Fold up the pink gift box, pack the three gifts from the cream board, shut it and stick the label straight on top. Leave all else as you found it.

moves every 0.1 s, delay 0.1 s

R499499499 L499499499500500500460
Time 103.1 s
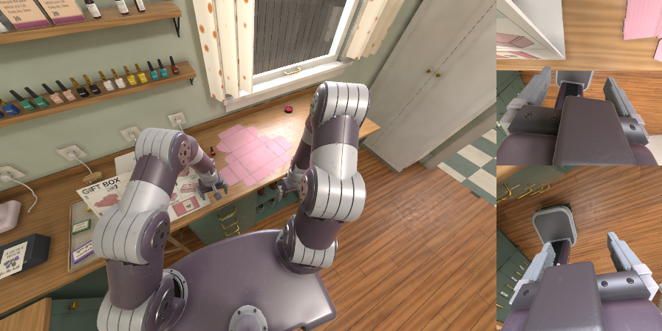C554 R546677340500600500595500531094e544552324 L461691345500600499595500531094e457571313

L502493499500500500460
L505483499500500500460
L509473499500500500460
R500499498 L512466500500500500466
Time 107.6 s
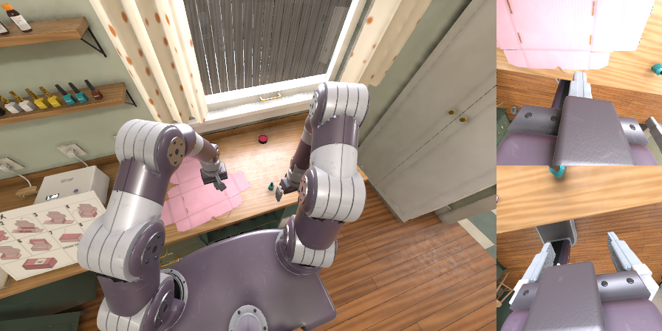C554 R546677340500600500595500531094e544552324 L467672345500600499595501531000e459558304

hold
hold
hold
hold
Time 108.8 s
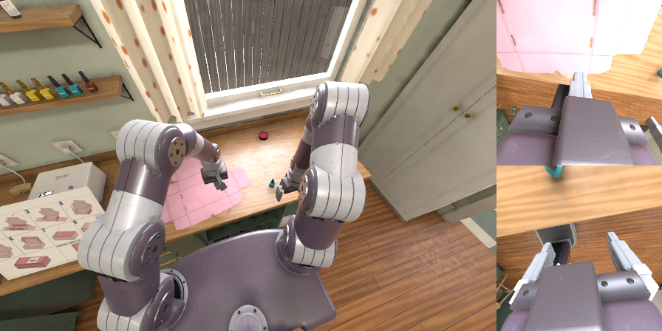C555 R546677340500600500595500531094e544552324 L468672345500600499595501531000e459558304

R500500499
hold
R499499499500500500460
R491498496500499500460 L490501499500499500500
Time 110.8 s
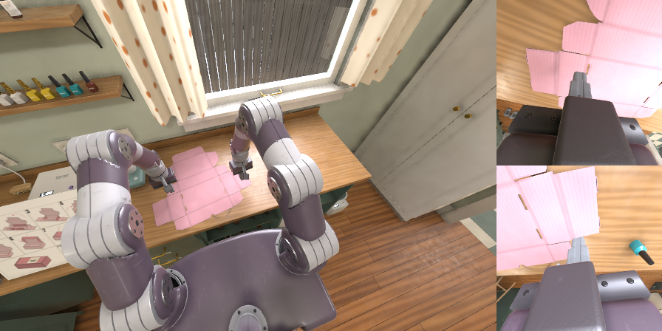C555 R491685369501600499590500545000e508570336 L410687348501600500589500545000e424572310

R474512542 L473508503
R478510535 L478507502
R484507526 L484505501
R492503515 L491501500
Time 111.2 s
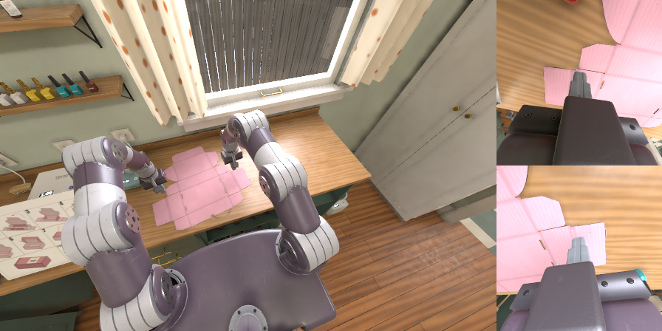C555 R479691388501600499589500545000e503588344 L398691350501600500589499545000e416578311

R498501505
hold
hold
L501500500
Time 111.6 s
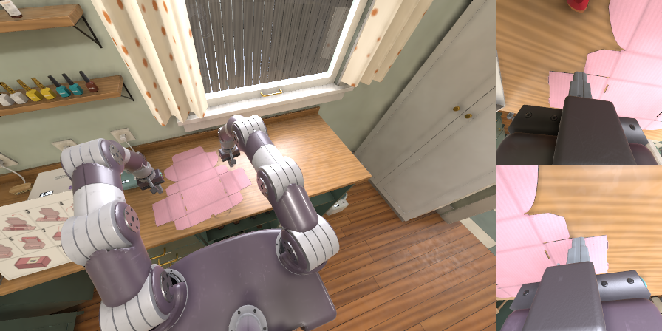C555 R478691391500600500589500545000e502589344 L396691350500600500589500545000e416579311

hold
hold
R501498499
hold
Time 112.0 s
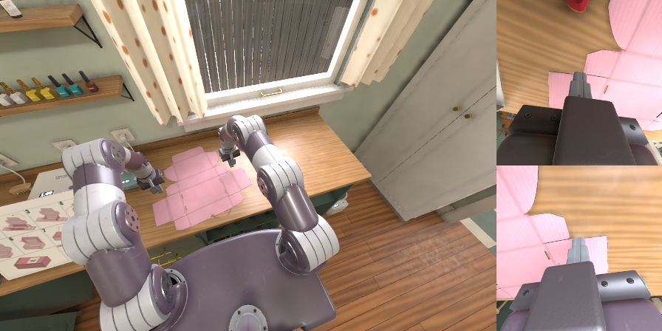C555 R478692391500600500589500545000e503589344 L396692350500600500589500545000e416579311

hold
hold
R498506502 L499507501
R495512505500499500500 L497515503
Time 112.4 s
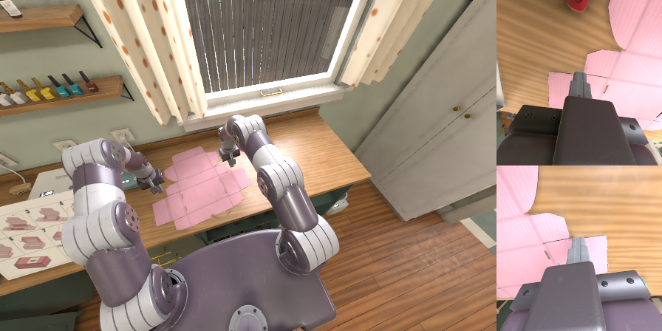C555 R477692391500600500589500545000e503589344 L396692350500600500589500545000e416579311

R494515507 L496520504
R494515507 L496520504
R495512504 L497515502
R498508501 L499510501501499501500
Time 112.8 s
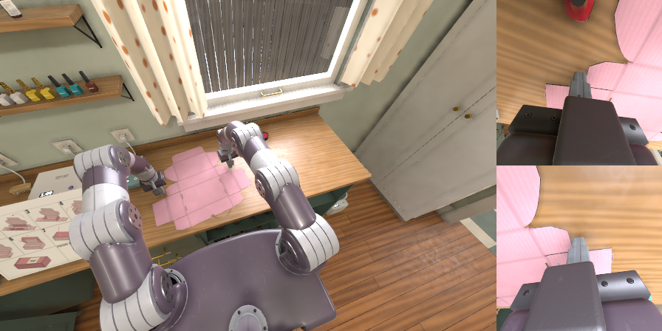C555 R475698394500600499589500545000e501598346 L394701352501600499589500545000e414587313

R499506500 L501507500
R500505500 L502506499
R500503499 L501503500
hold
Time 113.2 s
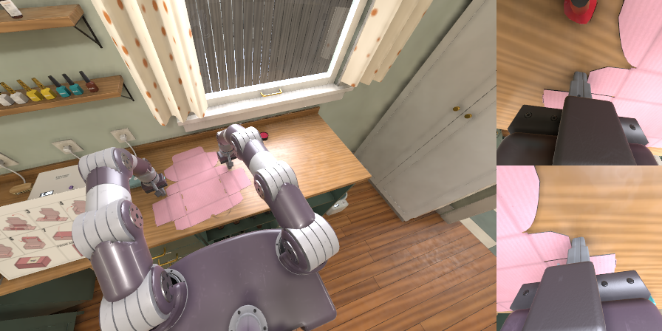C554 R474701395500600500589500545000e500602347 L394704352500600500589500546000e413590315

hold
R499500499 L502501500
R498500498 L504499501
R496500497 L505499502
R496499497 L505498502
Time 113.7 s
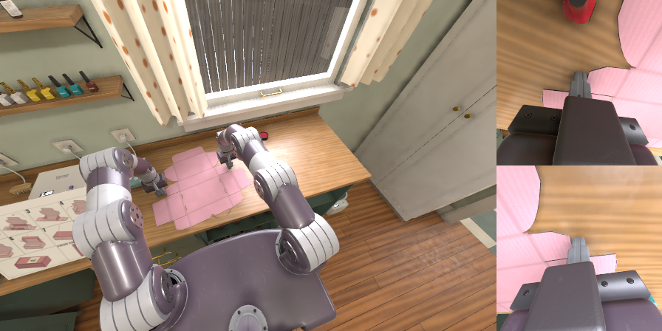C555 R473701395500600500589500545000e500602346 L394704353500600500589500546000e414590315

R497495497 L504494501
R497490497 L504489500
R495484496 L506483501
R493480495 L509480503
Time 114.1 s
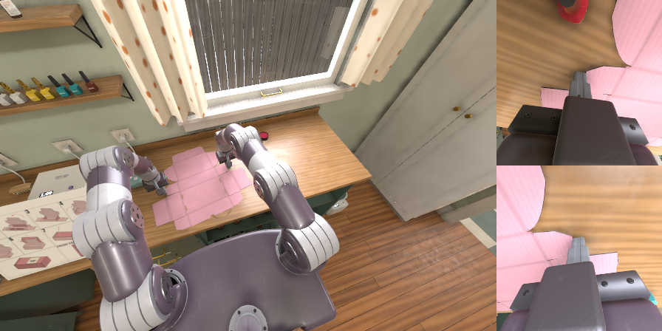C555 R472699394501600500589499545000e499599345 L395701353499600500589501546000e416587314

R488478492 L514478506
R482479489499500502500 L520480509501501498500
R475489486497500505500 L526489512503501494500
R471501484496500508500 L531500514504500491500
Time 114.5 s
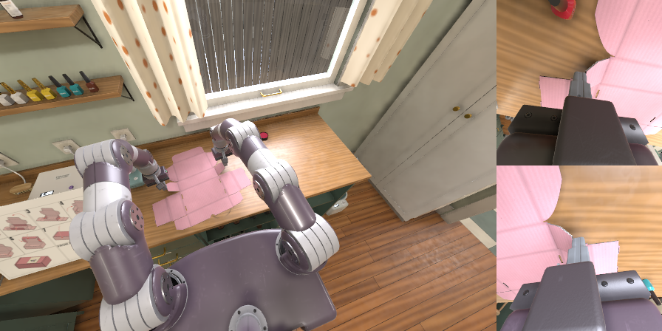C554 R468690392500600500589500545000e497593344 L399692356499600500589500546000e418581314

R471509486496500509500 L530509515505500491500
R474512486496500509500 L527513513505500492500
R482515489497500507500 L520515508503500493500
R491516493498500504500 L512516505502500495500
